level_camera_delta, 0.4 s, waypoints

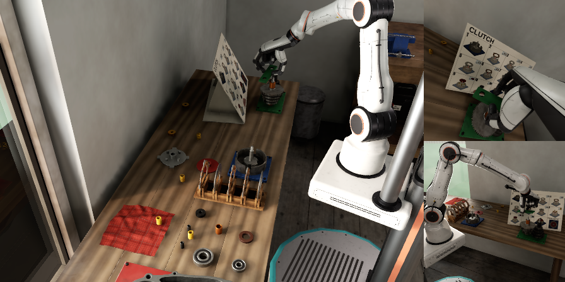R 265 825 1638, -3 100 -2, -88 -2 47, 15, tips 25 42 155, 24 92 157, 9 64 89, -15 61 80, -31 59 72. Base. Camera 1008, 1 59 81, 100 -1 0

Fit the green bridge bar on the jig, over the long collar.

R535511556500477500485t501518492i503481491m500500500r501500501l500500501 B499500500
